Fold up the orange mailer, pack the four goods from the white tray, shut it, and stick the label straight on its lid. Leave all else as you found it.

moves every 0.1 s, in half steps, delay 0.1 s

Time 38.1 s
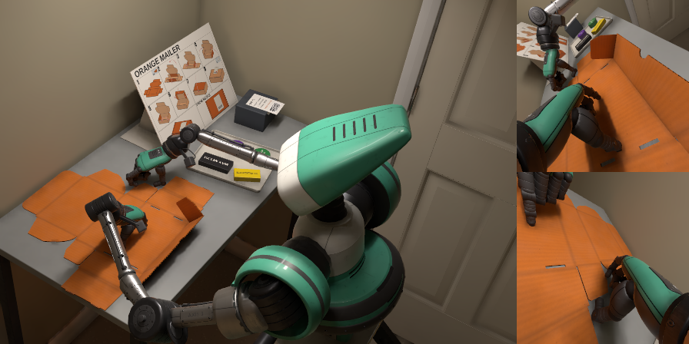C540 R460843628487599496405486471029t515516607i516576608m506544574r490540566l479539559e567803615 L456839569498600499455499411067t519510623i514399624m506456573r490459565l479460558e484805479

R492498498
R493494496
R493490496
R491488493t502502499
R490486491
R491484489
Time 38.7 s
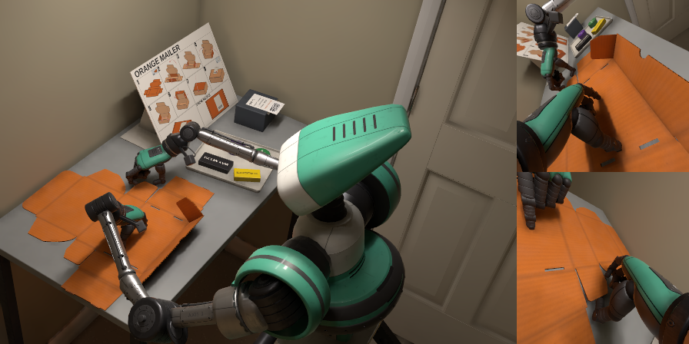C540 R460840628486599496405486471029t514517607i516576608m506544574r490540566l479539559e567802616 L456839569498600499455499411067t519510623i514399624m506456573r490459565l479460558e484805478

R489480487t503502499
R486476484
R483472479t504502499
R482472474t505502499e491486504
R485486479t505502499
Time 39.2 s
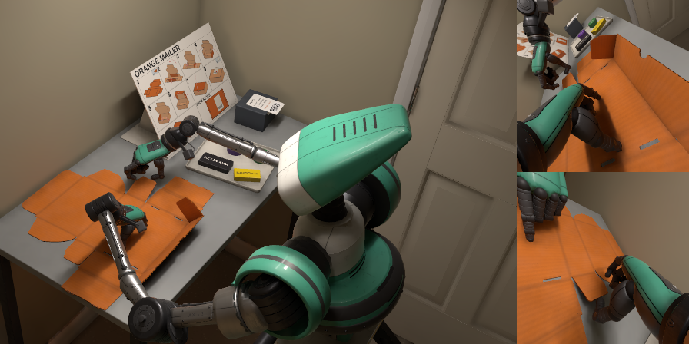C540 R458833625486599497405486471028t515517607i516576608m506544574r490540566l479539559e565800617 L456839569498600499455499411067t519510623i513399624m506456573r490459565l479460558e484805479

hold
R491508493
hold
hold
hold
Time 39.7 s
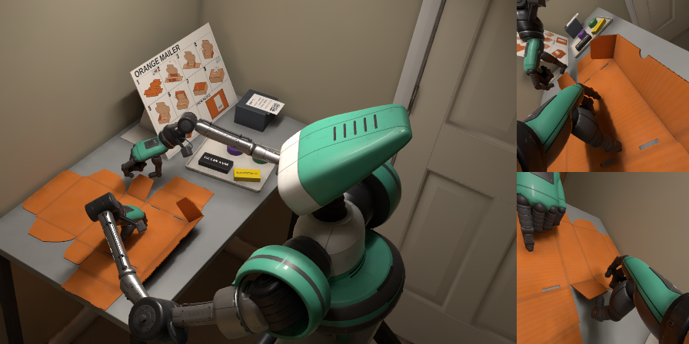C540 R457830624486599496405486471026t517519606i516576608m506544574r490540566l479539559e565799617 L456839569498600499455499411067t518510623i513399624m506456573r490459565l479460558e484805479

R500500508t502499500
R508494523
R513516537500500500500t500499500
R514550539t498499500
R510568532
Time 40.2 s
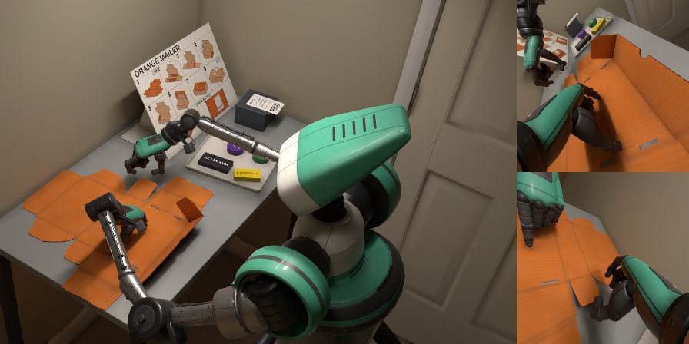C540 R460833629487599496405486471027t518518606i516576608m506544574r490540566l479539559e567800618 L456839569498600499455499411067t519509623i514399624m506456573r490459565l479460558e484805479

R503566519
R491542493
R481514472
R481486470499498504500
R486468477497496510500
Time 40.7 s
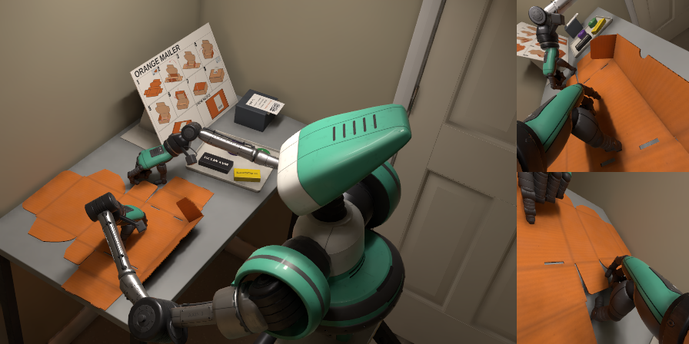C540 R460842628486599496406485471027t517518606i516576608m506544574r490540566l479539559e567803616 L456839569498600499455499411067t519509623i514399624m506456573r490459565l479460558e484805479

R487462478494490513500
R483464470494486515500t499500500
R480466461491482518500
R476472452490478520500
R475482447488476522500t500499500
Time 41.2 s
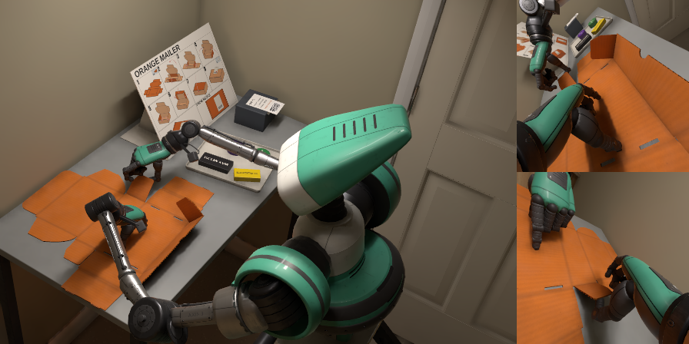C540 R456831619472595488413470461027t516518606i516576608m506544574r490540566l479539559e566804614 L456839569498600499455499411067t519510623i514399624m506456573r490459565l479460558e484805479

R474492443488476520500
R471506440490476514500
R467524441493478509500t501500500
R469544448497486503500
R474554460
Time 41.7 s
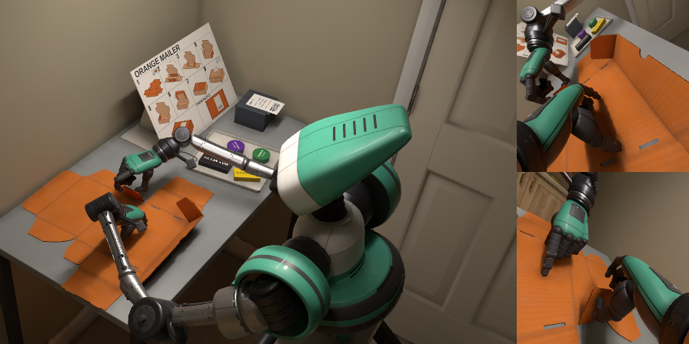C540 R448832603463589473429455447028t516517607i516576608m506544574r490540566l479539559e558806606 L456839569498600499455499411067t519510623i514399624m506456573r490459565l479460558e484805479

R484540477
R495512496
R505476520500506500500
R514450539500510500500e528492535
R522442556504514495500
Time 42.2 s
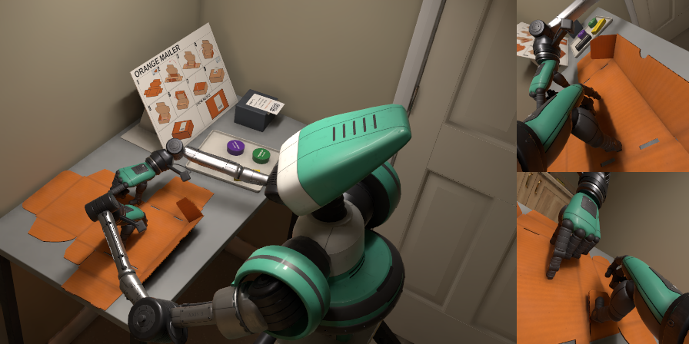C540 R447834601463589474428455448028t516517606i516576608m506544574r490540566l479539559e560807608 L456839569498600499455499411067t519510623i514399624m506456573r490459565l479460558e484805479

R528446566505518489500
R539458571506518485500
R548476573509514484500
R557498572509512484500
R560518568507512483500
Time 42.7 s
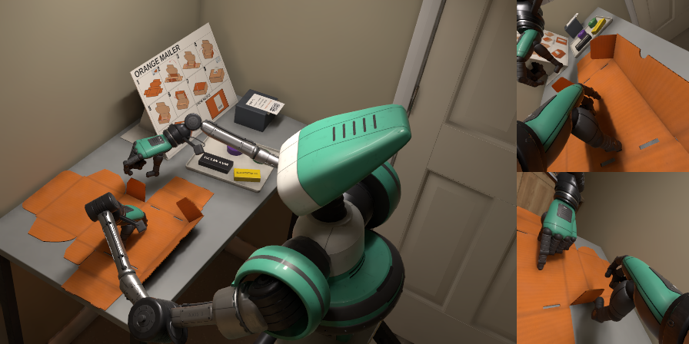C540 R459822620469594485416466457028t516517606i516576608m506544574r490540566l479539559e571802619 L456839569498600499455499411067t519510623i514399624m506456573r490459565l479460558e484805479

R561538565504510485500
R561548558504508487500
R563550549505510489500
R565546537505514489500
R568540523503518488500
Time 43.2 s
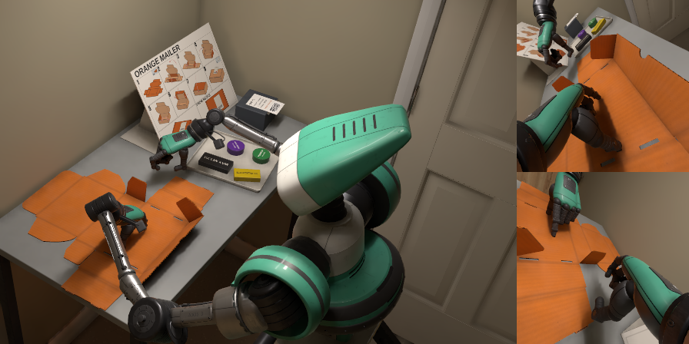C540 R478832635480598493409478465028t516517606i516576608m506544574r490540566l479539559e587804623 L456839569499600499455499411067t519510623i514399624m506456573r490459565l479460558e484805479

R567536512501520488500
R550536506501516490500
R526536503500510494500
R508538502e517500498
R499534502
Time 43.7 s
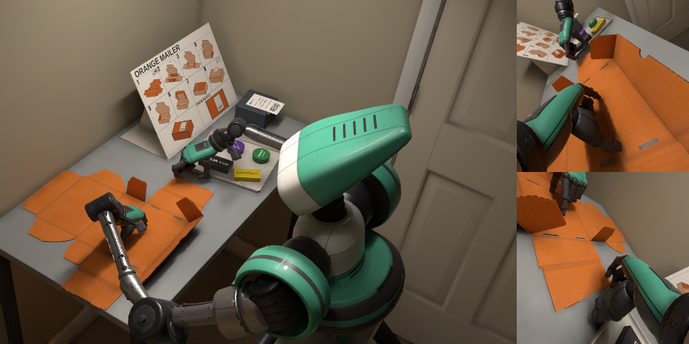C540 R493841638486599497404486477028t516517606i516576608m506544574r490540566l479539559e601804624 L456839569498600499455499411067t519510623i514399624m506456573r490459565l479460558e484805479

R496522501
hold
R496514501
R496514501500500500500
hold
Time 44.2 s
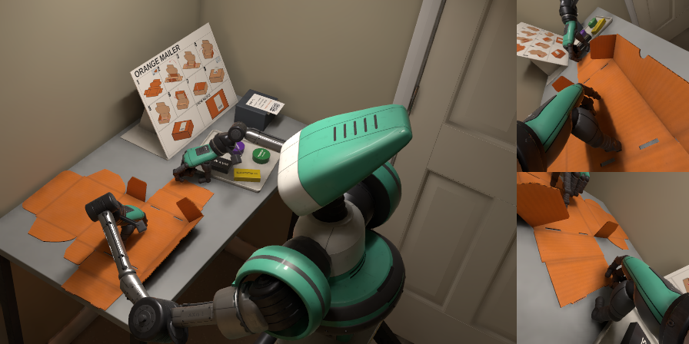C540 R493843638486599497404486477027t516518606i516576608m506544574r490540566l479539559e601804624 L456839569498600499455499411067t518510623i513399624m506456573r490459565l479460558e484804479

hold
R492512492
R488510484
R485508479
R487506480
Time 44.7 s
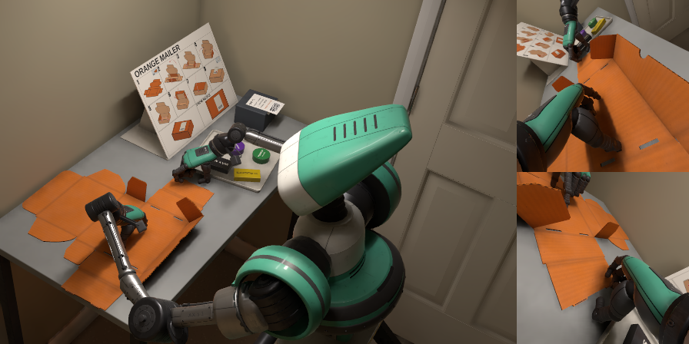C540 R492843636486599497404486478027t515518606i516576608m506544574r490540566l479539559e600805624 L456839569498600499455499411067t518510623i513399624m506456573r490459565l479460558e484805479

R489502487
hold
R491502493t504500500
hold
R493498494t505501500
R493494494
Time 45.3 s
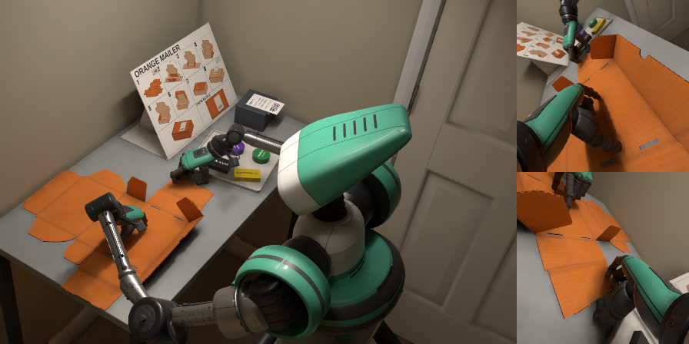C540 R491842634486599497404486477029t513516607i516576608m506544574r490540566l479539559e600805624 L456839569499600499455499411067t519510623i514399624m506456573r490459565l479460558e484805478

R492490492t506502500
R491488489t506502499
R489482487t507502499
R488478484
R486474477t508503498
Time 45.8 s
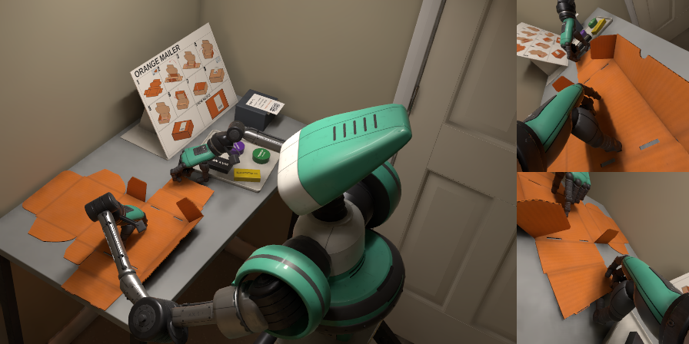C540 R491838634486599498404486477029t513516607i516576608m506544574r490540566l479539559e600803624 L456839569499600499455499411067t519510623i514399625m506456573r490459565l479460558e484805478

R483472472
R479472465
R476474460t508503498
R479490469t508502499
hold
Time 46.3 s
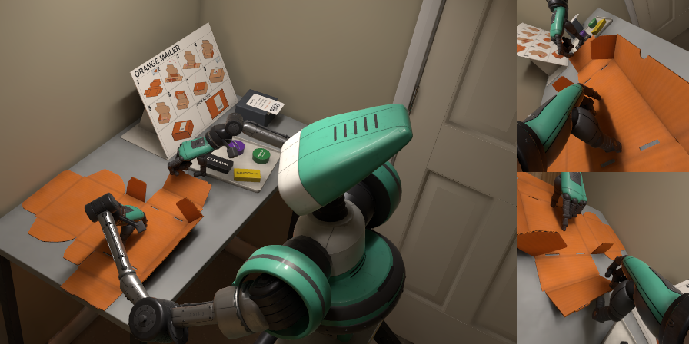C540 R488828628486599497404485477025t517520606i516576608m506544574r490540566l479539559e597802625 L456839569499600500455499411068t518510623i513400625m506456573r490459565l479460558e484805478

Rt505499500
Rt504498501
Rt503497501
R493512494
R498498501t502496501
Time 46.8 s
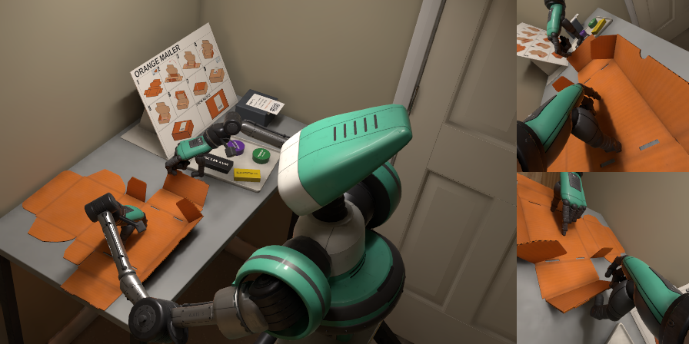C540 R488828628486599497404486477025t519520605i516576608m506544574r490540566l479539559e596802625 L456839569499600500455499411068t518510623i513399625m506456573r490459565l479460558e484805478

R506488514t502496501
R516512540t498498501
R522554554t496500500
R517580544t496501500
R506582524
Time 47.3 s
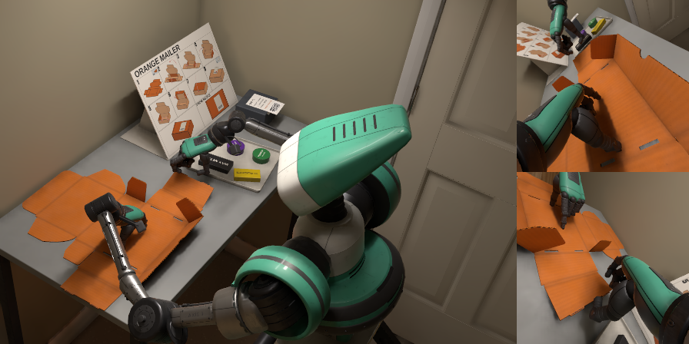C540 R492834635486599497404486477028t518517607i516576608m506544574r490540566l479539559e601803625 L456839569499600499455499411067t518510623i514399625m506456573r490459565l479460558e484805478

R492554498
R483516479
R482484474499500504500
R487466480497496510500
R491460481496490513500
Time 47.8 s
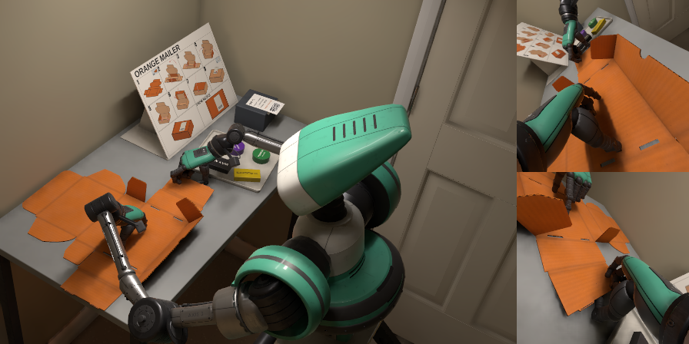C540 R491839633484599496404483477027t516518607i516576608m506544574r490540566l479539559e601805623 L456839569499600499455499411067t518510623i514399625m506456573r490459565l479460558e484805478

R490462476493482517500
R492464475491476518500
R494466478491472518500
R494464478493472519500
R492462475491472518500
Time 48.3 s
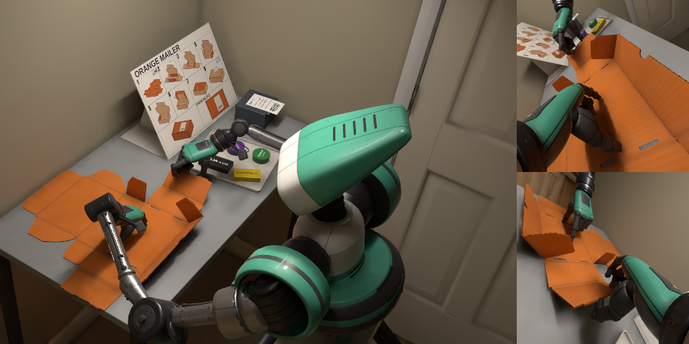C540 R489828626469594485415466460028t516518607i516576608m506544574r490540566l479539559e601806623 L456839569499600499455499411068t518510623i514399625m506456573r490459565l479460558e484805478

R487454465489472516500
R481448457490472512500t500500499
R475450447493472509500
R470458442494472507500
R469466438492474506500
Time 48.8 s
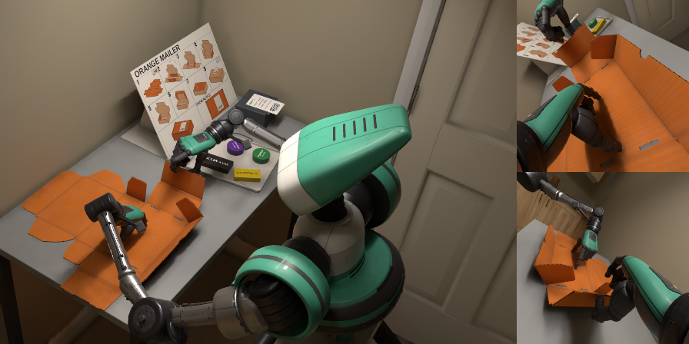C540 R485814613463588470433452443027t516518606i516576608m506544574r490540566l479539559e590807621 L456839569499600500455499411068t518510623i514399625m506456573r490459565l479460558e484805478

R466472435493474504500e450498492
R465482432497478503500
R461492431498480501500
R461504429498482499500
R462510434500486500500
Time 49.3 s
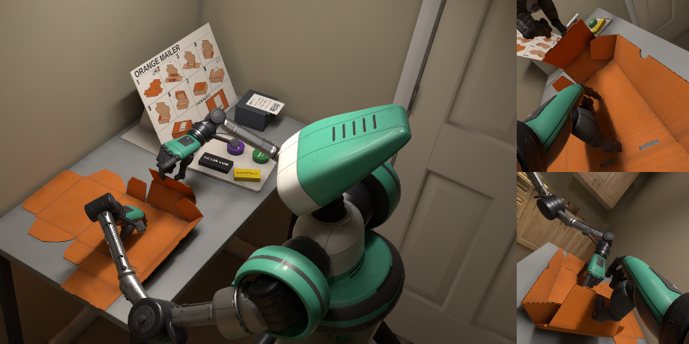C540 R477808594468585458449447432027t516518606i516576608m506544574r490540566l479539559e576807617 L456839569499600500455499411068t518510623i514399625m506456573r490459565l479460558e484805478

R476510460500492500500t501499500
R491504495
R513490537503500497500
R528476570510500492500 L497530495
R531468581513500489500 L496502491505498495500
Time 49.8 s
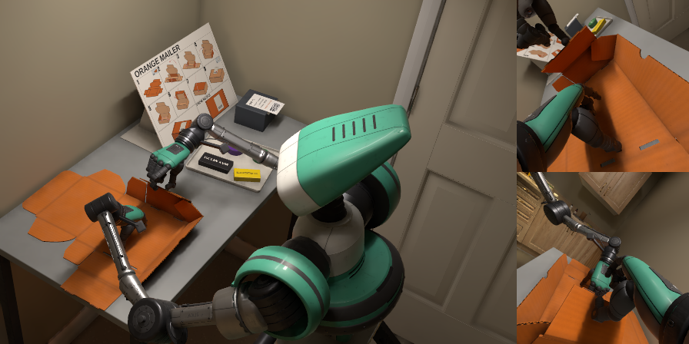C540 R476807592471586458452450428028t517517606i516576608m506544574r490540566l479539559e575805619 L456839569499600499455499411068t518510623i514399625m506456573r490459565l479460558e484805478

R526472571516500488500 L494468486510492492500
R505488528523496486500 L493436479515490492500
R484506483527492485500t499500500 L500422471517488492500t499500500i500499500m500500502r500501501l500500501
R469518456528492483500 L503436453519484493500
R466522451528492483500 L504452439521482493500
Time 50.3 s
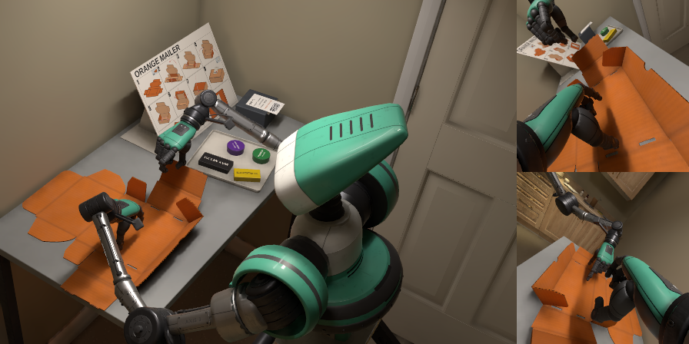C540 R478805601484596475450471419028t516517606i516576608m506544574r490540566l479539559e568796621 L456826564504599511464511407061t515505624i515402626m506456574r490460566l479460559e483806468

R477514469517496490500 L504462433521480493500l500501501e521516408
R492506490 L507464431521480493500
R500500500502500501500 L508464432521480493500
L509466438521482493500
R501500498 L504480462514490495500
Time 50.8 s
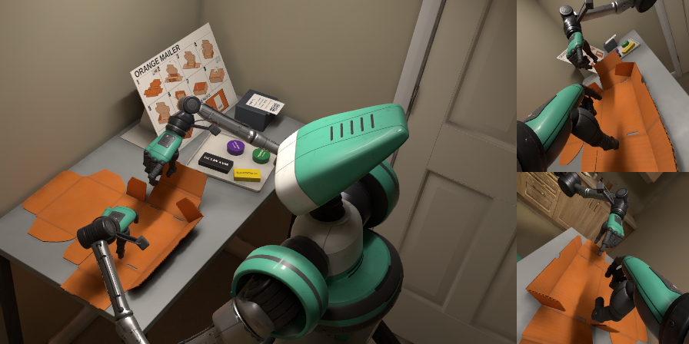C540 R474807596491599485451483415028t516517606i516576608m506544574r490540566l479539559e564793619 L458815547505595531482532407062t514505624i515401625m506456574r490460566l478461560e491810444

L502496486
hold
hold
hold
hold
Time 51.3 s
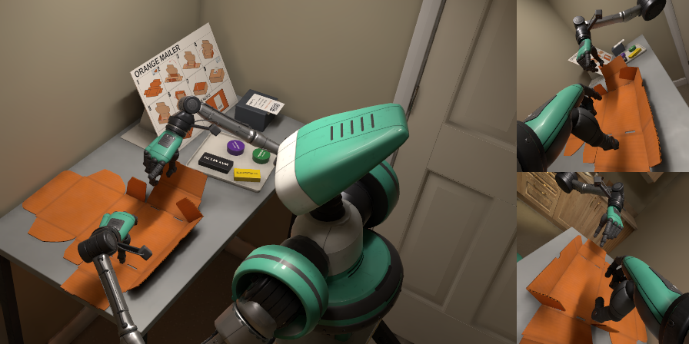C540 R474807596491599485451483415028t516517606i516576608m506544574r490540566l479539559e564794619 L458813544505593535485536408062t514505624i515401625m506456574r490460566l478461560e492810442

R502500499
R502500499 L498502499
R502498499
hold
hold
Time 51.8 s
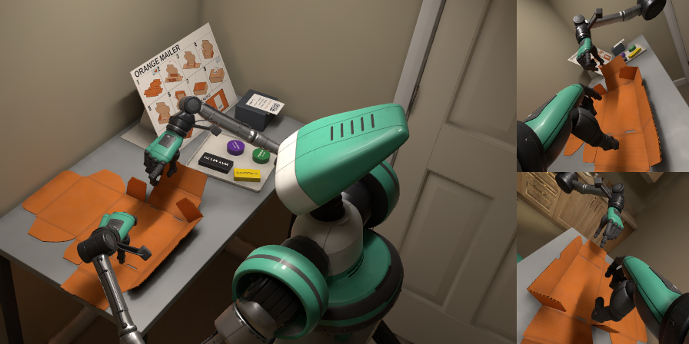C540 R475807595491599485451483415028t516517606i516576608m506544574r490540566l479539559e564794619 L458813543505593535485536408062t514505624i515401625m506456574r490460566l478461560e492810442

hold
Rt500500501i500501502m500500501
Rt501496507i500506509m500500510r500499504l500500501
Rt502488515i501517516m499508530r500501523l501497511
Rt499478515i502522514m498536546r497524550l500507536
Rt497476509i504521506m498558539r497557551l494538547
R500500500t498483502i504511501m499553520r498559531l492561532
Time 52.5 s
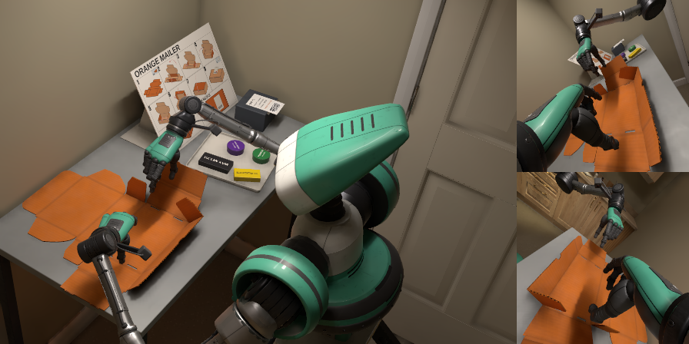C540 R475807595491599485451483415076t516496623i518600625m504575621r487561615l478546596e564794619 L458813544505593535485536408062t514505624i515401625m506456574r490460566l478461560e492810442

Rt500492500i503505500m500530504r501540507l493553510
Rt500497500i502502500m500511500r501517498l498529495
Rt500499500r500510498l500513495
Rl500507496
R498516493502500499500t500505501i500495501m500496499r500496500l500501500 L503498490502496499500t501494500i500505500
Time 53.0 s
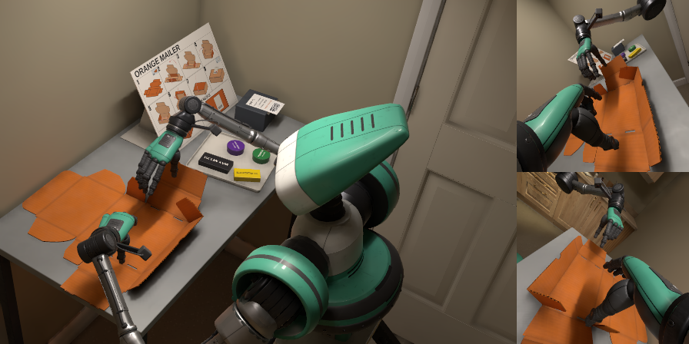C540 R475807595491599485451483415096t515488623i521606624m504606626r488606621l472603603e564794619 L458813544505593535485536408062t514505624i515401625m506456574r490460566l478461560e492810442

R489548480508500494500t500505501r500494500e495506495 L507496475511490499500t501490499i500510497
R484572469515500492500i500495501m500496500 L512502464517486498500t501488493i500511494
R480578466517500492500t500504501r500498500l501497502 L516510463517484498500t500487486i500511487
R484576469515500492500t500510502i500495501m500498501 L522518467517482498500t501489484i501512484e562512440
R487568478510500494500t500502500i500499500m500499500 L527528470517482498500t500495491i501507490
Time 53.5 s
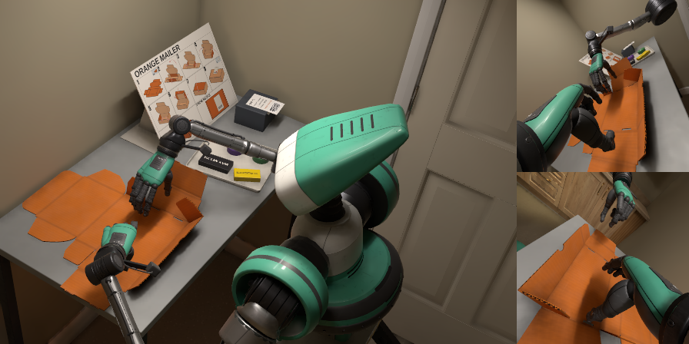C540 R471825588499600497450497413089t515496625i521599626m504601625r488600622l472599605e561797616 L461815536501588548498548412034t516487612i516420613m506456575r490460566l478461560e504813429

R493558488507502498500t500506501i500497501m500498500 L533536472516482500500t500495494i500503494
R498548493t500510501i500495501m500497500 L537540473516482502500t499498499i499500500
R501544498t500497500i500500499m500499500 L534542476514482502500t500492498i500506499m500500497r500499498l501499498
R500544500t500494499i500502499 L526544482515486500500t500499499i500501499m500501500r500499500l501500500
R500536500t500491498 L517544492513490499500i500500499
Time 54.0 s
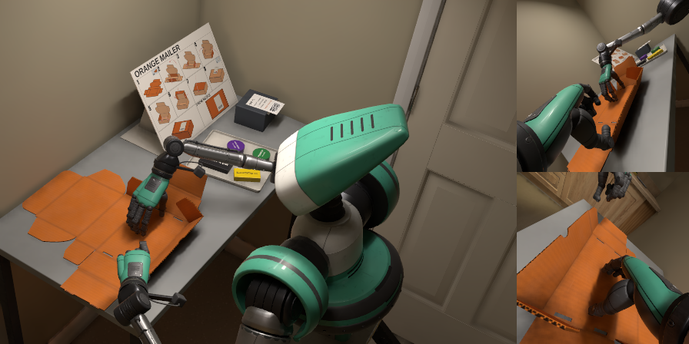C540 R470839587500600500449500414084t515499626i521597626m504598625r488599622l472599605e561801613 L470825530491579561510561422024t516480607i516426608m506456573r490460565l479461559e528819420

R500520500 L508542500510492501500m500500501r500500501l500500501
L497540512508496500500
Rt500498500 L484534520506500500500
Rt500498500 L474516526504506501500
Rm500503501 L465486528502514501500
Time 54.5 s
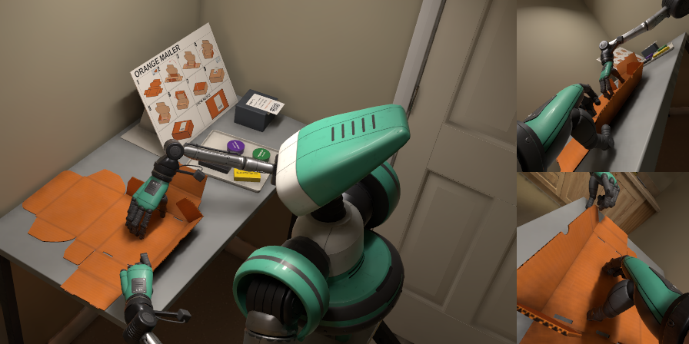C540 R470839586499600500449499414087t515496625i521598625m504597625r488599622l472599605e561802613 L469834533490574566511567427027t516482606i516424607m506456574r490460566l479461560e533824425

L462464533500522500500
Rm500504501 L468462539500528500500
Rt500497499 L478468548500532500500
Rm499505501 L489474555500532500500
L502482559500530500500
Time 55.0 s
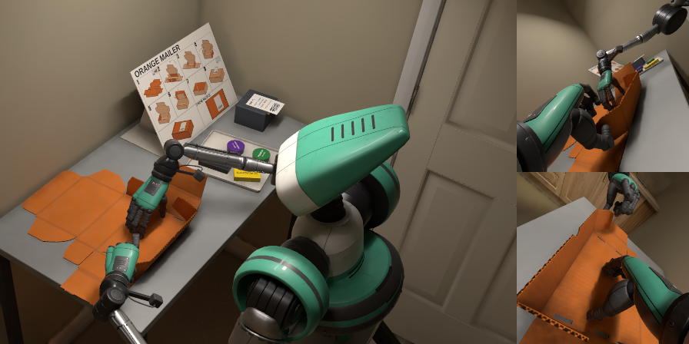C540 R470839586499600500449499414087t515496625i521598625m504597625r488599622l472599605e561802613 L462825544507574567492567426028t516483606i516424607m506456574r490460566l479461560e512824438

Rt499497499m499506501 L516490561500526500500
L530500556500522500500
Rm499506501 L541508549500516500500
Rm499506501 L546518536500508500500
Rm499507501 L552528523
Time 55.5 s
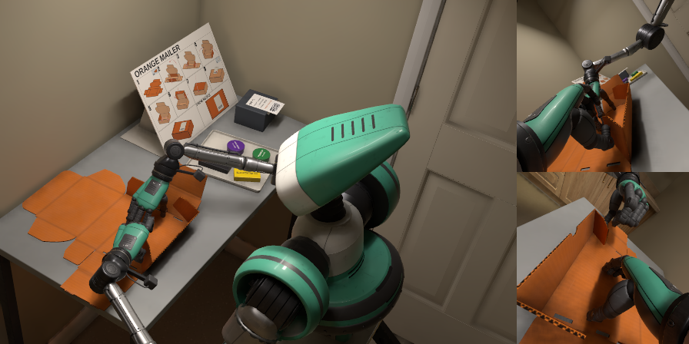C540 R470839586498600499449499414088t515495624i521598625m504597625r488599622l472599605e561802613 L472826558519575564478567429027t516482606i516424607m506456574r490460566l479461560e507825448

L542526512501502498500
L519514505
L490496499500498500500t501500500
L457476490500492500500
Rm499507500 L438464477496486501500t502501500
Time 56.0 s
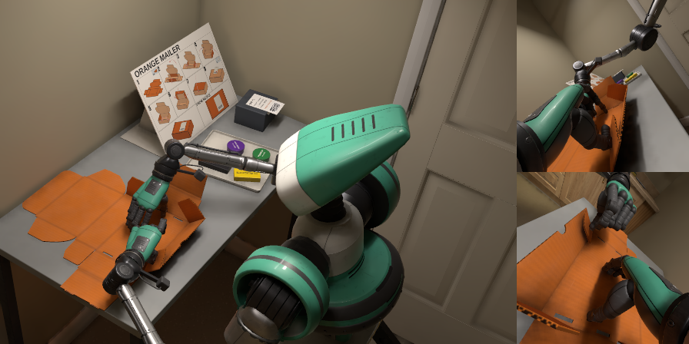C540 R470839587498600499449498414088t515495624i521598625m504598625r488599622l472599605e561802613 L474827558518574564480567428027t516482606i516424607m506456574r490460566l479461560e508826448

Rt500498500 L436470460489482501500t501500500
Rm499508500 L434480453483480502500
L424494460479478502500t499500500
L412504472475476501500
L408508479475476501500
